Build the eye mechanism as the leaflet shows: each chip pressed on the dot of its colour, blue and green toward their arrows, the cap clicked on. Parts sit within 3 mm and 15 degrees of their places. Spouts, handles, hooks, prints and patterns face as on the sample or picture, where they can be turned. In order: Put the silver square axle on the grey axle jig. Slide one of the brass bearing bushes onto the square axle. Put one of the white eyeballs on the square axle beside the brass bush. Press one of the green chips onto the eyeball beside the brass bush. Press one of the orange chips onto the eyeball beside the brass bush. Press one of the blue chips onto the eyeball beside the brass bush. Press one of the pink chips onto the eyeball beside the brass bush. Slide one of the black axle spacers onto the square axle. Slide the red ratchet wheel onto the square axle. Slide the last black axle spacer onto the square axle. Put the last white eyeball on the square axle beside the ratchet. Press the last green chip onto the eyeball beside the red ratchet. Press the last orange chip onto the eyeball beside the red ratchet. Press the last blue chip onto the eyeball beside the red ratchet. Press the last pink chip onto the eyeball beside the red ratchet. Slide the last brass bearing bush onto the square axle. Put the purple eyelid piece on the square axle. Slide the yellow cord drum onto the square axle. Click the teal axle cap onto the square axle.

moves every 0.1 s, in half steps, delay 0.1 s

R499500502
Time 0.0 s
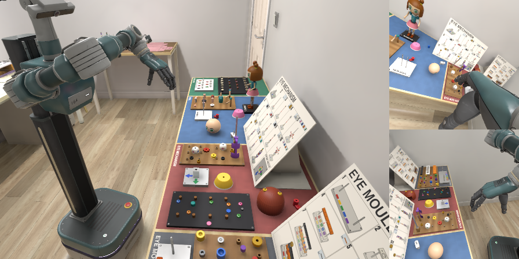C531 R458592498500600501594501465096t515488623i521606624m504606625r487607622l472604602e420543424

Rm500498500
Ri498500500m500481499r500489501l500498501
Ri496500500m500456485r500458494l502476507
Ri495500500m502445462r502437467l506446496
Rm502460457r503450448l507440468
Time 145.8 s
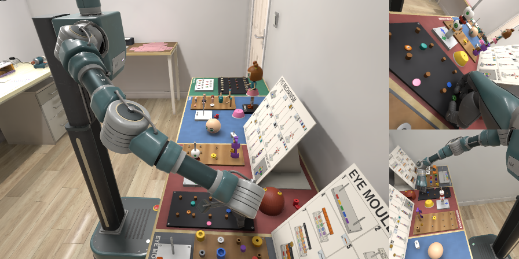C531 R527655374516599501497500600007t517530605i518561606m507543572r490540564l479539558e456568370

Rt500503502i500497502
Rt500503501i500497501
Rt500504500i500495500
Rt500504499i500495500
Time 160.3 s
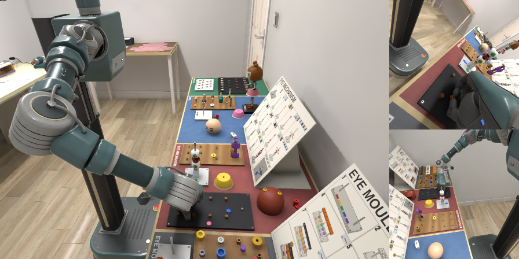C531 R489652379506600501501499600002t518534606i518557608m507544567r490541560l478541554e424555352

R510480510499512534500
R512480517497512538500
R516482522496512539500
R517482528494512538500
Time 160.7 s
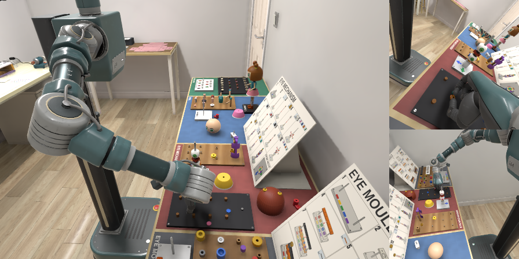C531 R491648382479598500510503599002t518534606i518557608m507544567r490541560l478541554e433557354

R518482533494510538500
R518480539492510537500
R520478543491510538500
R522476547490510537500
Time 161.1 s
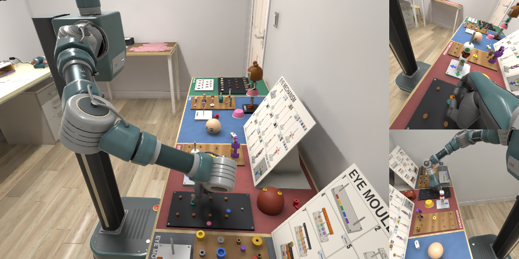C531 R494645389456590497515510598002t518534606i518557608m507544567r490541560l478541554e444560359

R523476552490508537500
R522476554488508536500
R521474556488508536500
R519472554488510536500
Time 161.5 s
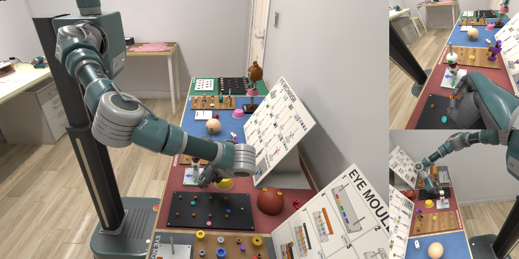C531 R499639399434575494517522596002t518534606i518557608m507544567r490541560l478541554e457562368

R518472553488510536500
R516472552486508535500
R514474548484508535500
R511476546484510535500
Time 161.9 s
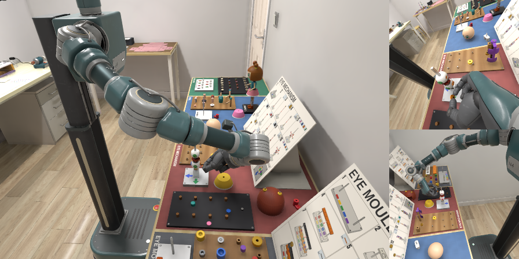C531 R502633409416554493515536592002t518534606i518557608m507544567r490541560l478541554e468563378

R507478540485510534500
R502480534485510534500
R500484527485510534500
R496490522484510535500
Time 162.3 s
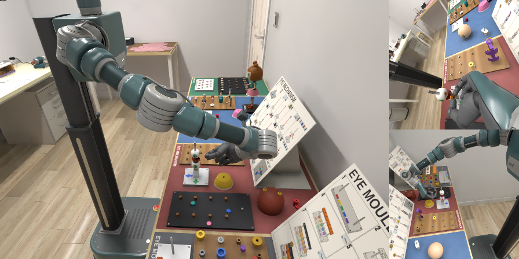C531 R503628416405531495511549586002t518534606i518557608m507544567r490541560l478541554e475566388

R494494515484508531500
R493498510488506523500
R491498506491504516500
hold
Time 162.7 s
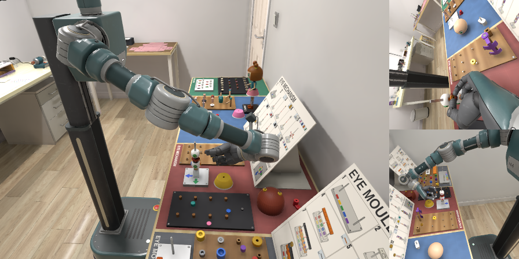C531 R501627419401513498506559581002t518534606i518557608m507544567r490541560l478541554e477569394

R496498502
hold
hold
R489502502t499505498i501494497m500500499r499501499l501500499
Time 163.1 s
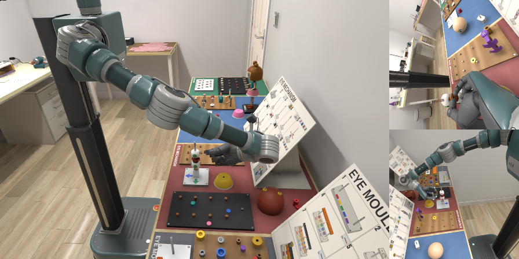C531 R501627419401513497505559581002t518534606i518557608m507544567r490541560l478541554e478569394

R483506500t499506497i501493496m500501498r499501498l500500498
R480504500500502500500t500507497m500500497r500501497l500501498
R482500501m500500497l500501498
R485500504i502492496m500500498r500501498
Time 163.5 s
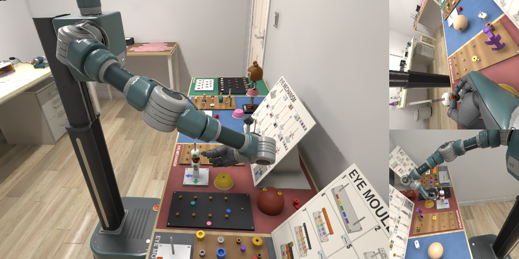C531 R498628418401513498506559581002t517534607i518557608m507544564r490542557l478542552e475569390

R486500502
R488498503
R489498502
hold
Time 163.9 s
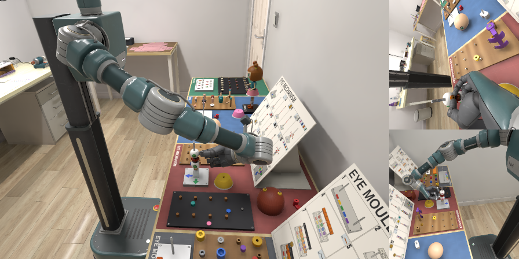C531 R497628418401513498506559581002t517534607i520557608m507545563r490543556l478542551e474568388

R490498503
R495498504
R499498502
R502498501
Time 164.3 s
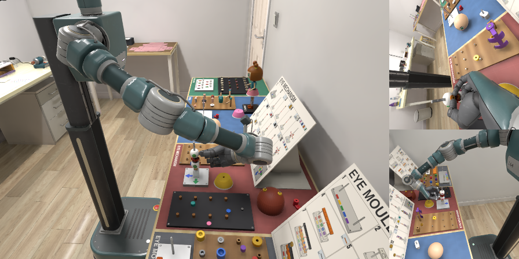C531 R497628418401513498506559581002t517533607i520557608m507545563r490543556l478542551e474568388

R504498501
hold
R503498502
hold
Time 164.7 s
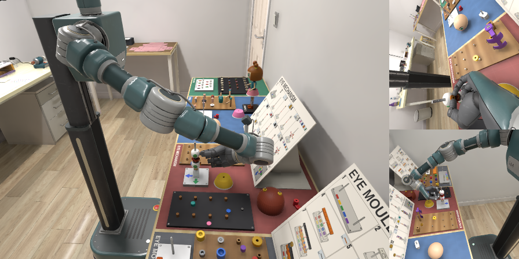C531 R498628418401513498506559581002t517533607i520557608m507545563r490543556l478542551e475569390

R500498503i500494497
R500498503
R502498501
hold
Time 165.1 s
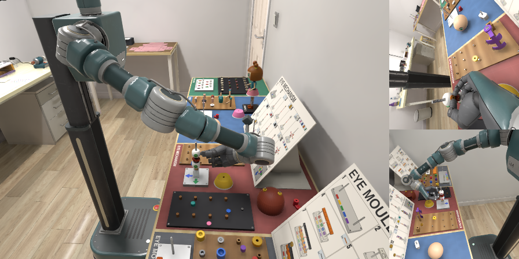C531 R499628418401513498506559581002t517534607i518557609m507545563r490543556l478542551e475569391

Rt502508495i502493496
hold
Rt501505498i501494497
Ri500497499
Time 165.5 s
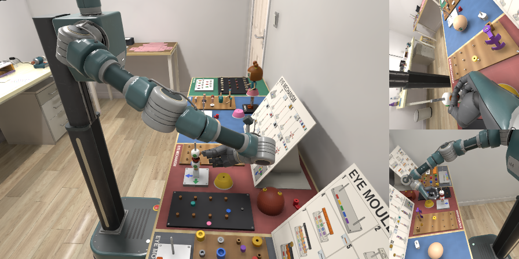C531 R499628418401513498506559581000t518539604i520551606m507545563r490543556l478542551e476569391

Rt500500501i500499500m500500501r500500501l500499501
R495498504t500496501i499506501m500499505r500498504l500500503
Rt499491503i498512501m499500506r500498508l501498506
Rt500491502i498512502m499498508r500499504l501499504
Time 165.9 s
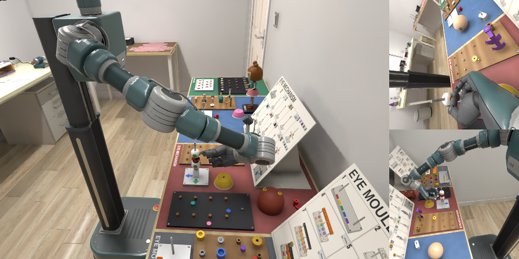C531 R499628418401513498506559581000t518535606i519557607m507544567r490541561l478541554e475569391

Rt500494501i499507501m500500503r500500502l500499502
Rm500500502r500500502l500500502
Ri500501500m500500502
R506498499500500497500m500500503r500500502
R518498499499502494500r500500502l500500501
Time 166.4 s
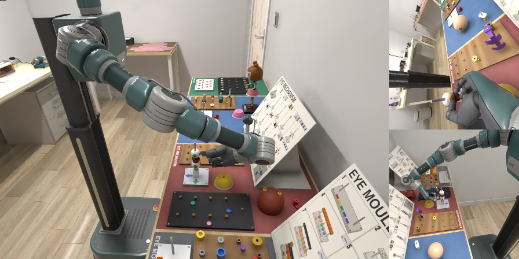C531 R499628418401513498506559581009t518530607i518564608m506543572r490541564l478540558e476569391

R522500494498504486500
R517502490496506475500r500499501
R511502478495508466500l501499501
R512506471496510462500
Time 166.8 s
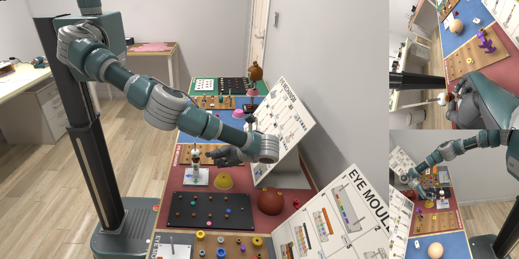C531 R504629416404528502519558579009t518529607i518565608m506543574r490540566l478540559e474565386

R512510467494512461500
R515514464494510461500
R514514461495510464500
R516516459495510464500
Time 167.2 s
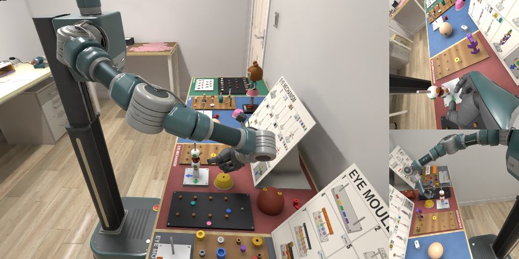C531 R507632409414551506538554575010t518529607i518565608m506543574r490540566l479539560e466561375

R515518456496510462500
R516518455494510461500
R515520454493512462500
R516520455495512464500
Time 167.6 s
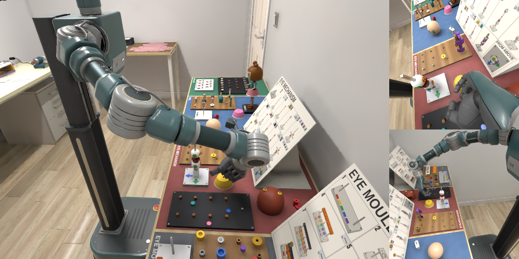C531 R512637399431572510556544570010t518529607i518565608m506543574r490540566l479539560e457558367

R515522454495510464500
R515520456493510462500
R514520458494510461500
R510520460494510461500
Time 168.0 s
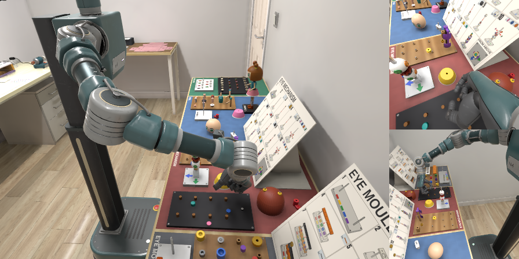C531 R516642390454588511571529564010t518529607i518565608m506543574r490540566l479539560e448558361

R510520463495510464500
R508518466495510464500
R506518472495510464500
R502518477493510462500
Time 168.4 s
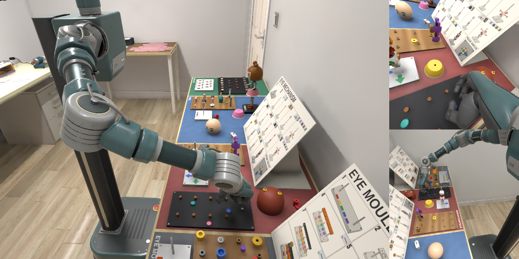C531 R520647381483598510582509557010t518529607i518565608m506543574r490540566l479539560e438558356

R501514486494508468500
R499512492496506475500
R498506499498504483500
hold
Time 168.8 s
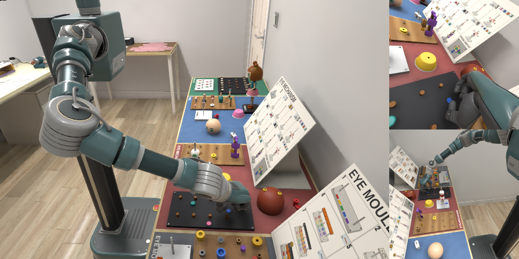C531 R521650378501600508585496553010t518529607i518565608m506543574r490540566l479539560e432559355

hold
hold
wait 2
R499496504
hold
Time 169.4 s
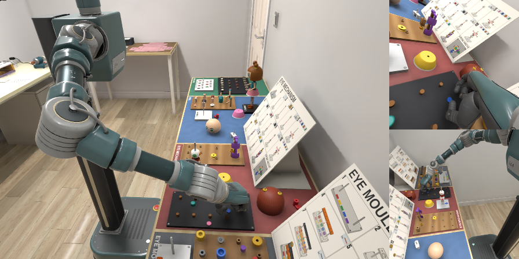C531 R521650378502600507585494552010t518529607i518565608m506543574r490540566l479539560e432559354

R499498504
hold
hold
R496506502t500501499i500499499
R493514502t500504499i500496499m500500499r500500499l500500499
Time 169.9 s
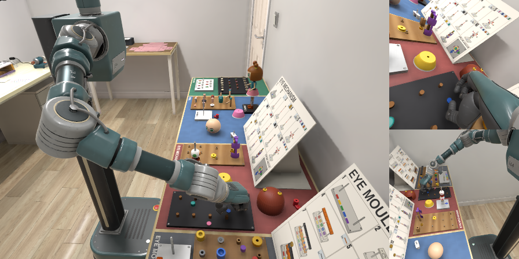C531 R521651378502600507585494552009t518530606i518564608m506543574r490540566l479539560e432559355

R493518502t500502499i500499499m500500501l500500499
R496518502t500503499i500497499m500500499r500500498
R499514502t500499501i500501501m500500501r500500501l500500501
R499508502
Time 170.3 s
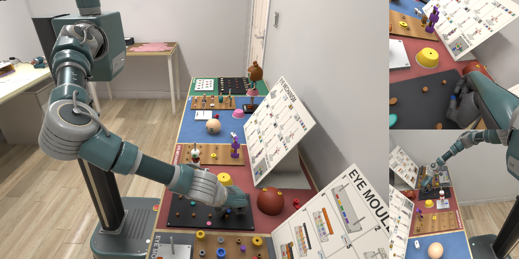C531 R521655378502600507585494552006t518532606i518563607m506543574r490540566l479539559e432562355

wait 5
Rt500499500
R499500502
hold
hold
Rt499502501i500497500
Rt499504501i500495500
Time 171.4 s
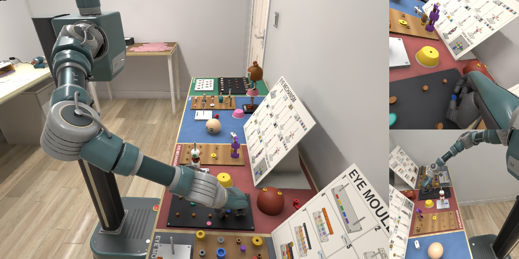C531 R520655378502600507585495552005t518532606i518562608m506543574r490540566l479539560e433562356

Ri501495500
Rt500503500i501495500
Rt500498499i500499499
Rt501501499i500497498m500500498r500500498l500500498
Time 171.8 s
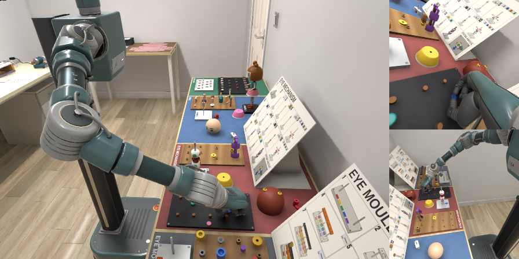C531 R521655378502600507585495552003t517533606i518559608m506543574r490540566l479539560e433562356

Rt501501499m500500497r500500497l501500497
Rt501503499m500500497r500500497
Ri500497499m500500497r500500497l501501497
Rm500500497r500500497
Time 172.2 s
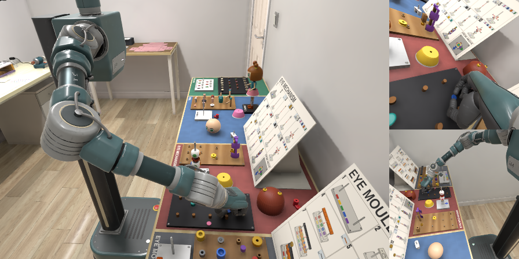C531 R521655378502600507585494552002t518534606i518558608m507543570r490540562l479540556e433562356

Rm500500497l500500498
R498494503m500500497r500501498l500501498
R496478505500502500500
R491458508500504500500
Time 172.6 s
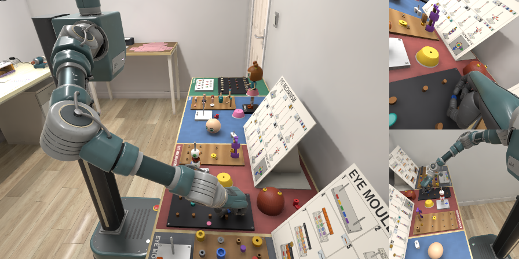C531 R520653378502600507585495552002t518534606i518558608m507543567r490541560l479541554e432561355

R476442522501506498500m500501499r500501499
R458442539501508498500
R444472551500510500500
R443506552499512502500
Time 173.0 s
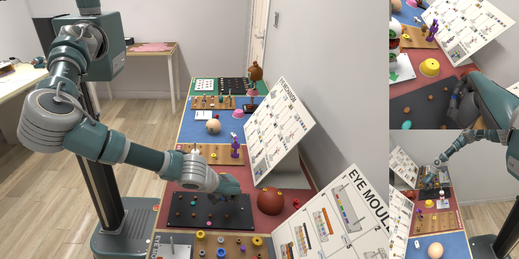C531 R511645386503600507588494546002t518534606i518558608m507544566r490541559l479541554e425552351

R457530540499510502500
R476534525502506501500
R489524514
hold
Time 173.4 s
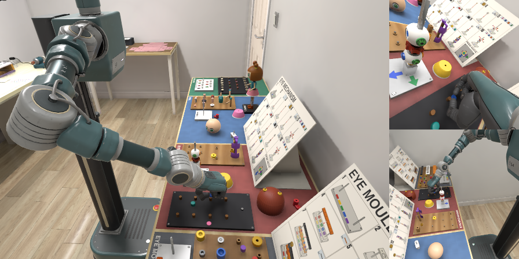C531 R507651390502600508590494543002t518534606i518558608m507544566r490541559l479541554e425552351

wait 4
R499498504
hold
hold
R499502504498500499500
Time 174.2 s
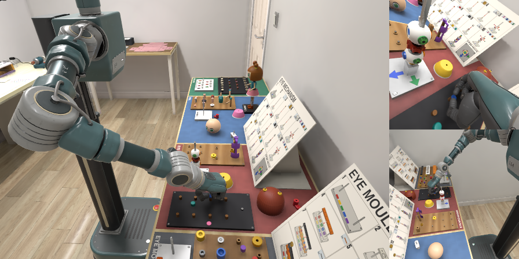C531 R507651390502600508590494543002t518534606i518558608m507544566r490541559l479541554e425552351

R499506504
R498506506
R496504505
hold
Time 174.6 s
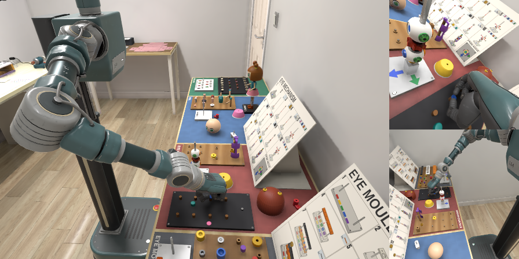C531 R507652390503600507590494543002t518534606i518558608m507544566r490541559l479541554e425553351

hold
Rt499502500
Rt500501500i500499500
Rt500499500i500501500
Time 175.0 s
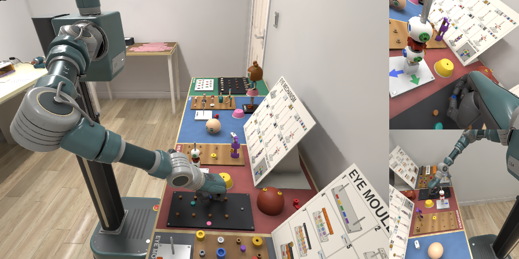C531 R507652390503600507590494543002t518534606i518558608m507544566r490541559l479541554e425553351

Ri500502500
Rt500497501
Rt500497500i499503500
Ri499504500m500499504r500500502l500499502
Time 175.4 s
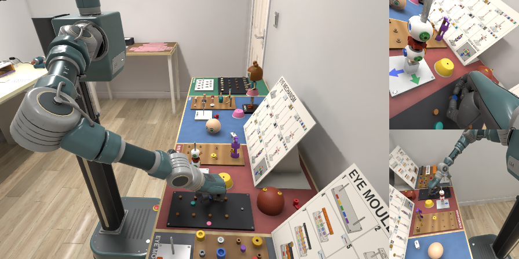C531 R507652390503600507590494543007t518531606i518561608m507544566r490541559l479541554e425553351

Rt500499500m500500506r500500503
Rm500500506r499500504
Rm500500504l500500502
R499498504r500500502
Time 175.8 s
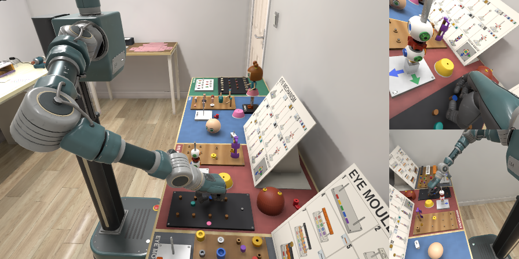C531 R507652390503600507590494543008t518530606i518564608m507544573r490541563l478540556e425553351

Rr500500502l500500502
Rl500500502
Rm500500501r500499501
Rr500499501
Rl501499501
R497498508
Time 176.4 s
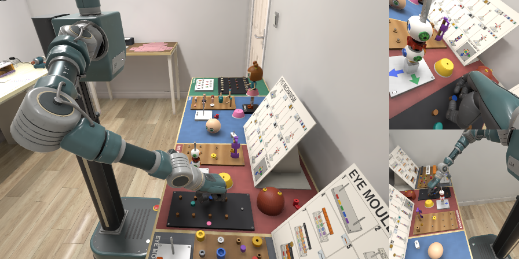C531 R507652390503600507590494543008t518530606i518564608m507543574r490540566l478540559e426553352

hold
hold
R498498503
hold
